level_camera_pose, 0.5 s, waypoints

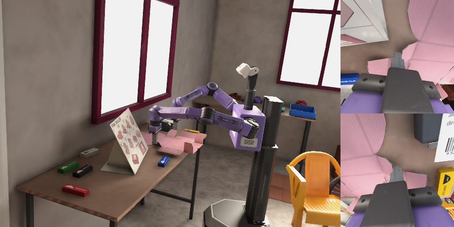R 95 681 2308, -5 99 -11, 38 12 92, 0. L -42 679 1977, 4 99 11, 38 -12 92, 0. Base. Camera 731, 2 23 97, 100 -9 0
R524670827495599489538512592000 L489670744504599511538488592000 B500500500

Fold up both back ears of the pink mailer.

R519668812498600494539506592000 L494667759502600506538494592000
